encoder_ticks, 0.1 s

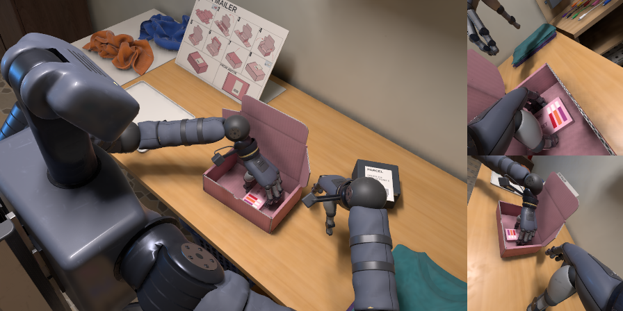R joints 46 60 -41 113 81 -68 -10, 498 -224 944, 2 2 -100, 62 79 3, 96, tips 15 -12 123, 21 105 124, 4 106 125, -13 106 122, -28 104 102. L joints 44 17 -53 87 64 -72 -35, 505 -25 800, 0 0 -100, -12 99 0, 54, tips 15 -10 124, 21 -79 125, 4 -79 125, -12 -79 122, -28 -75 109. Torso joints 666. Base. Camera -92 -463 1752, 51 46 -73, 70 -71 4
2572,2732,1584,3338,2971,1272,1930,96,15,-12,123,21,105,124,4,106,125,-13,106,122,-28,104,102,2543,2237,1450,3037,2777,1232,1655,54,15,-10,124,21,-79,125,4,-79,125,-12,-79,122,-28,-75,109,666,0,0,2048

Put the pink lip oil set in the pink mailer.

2572,2732,1584,3338,2971,1272,1931,96,15,-12,123,21,105,124,4,106,126,-13,107,122,-28,103,103,2545,2239,1452,3044,2778,1227,1661,57,15,-8,124,21,-81,125,4,-81,125,-12,-81,122,-28,-78,109,666,0,0,2048
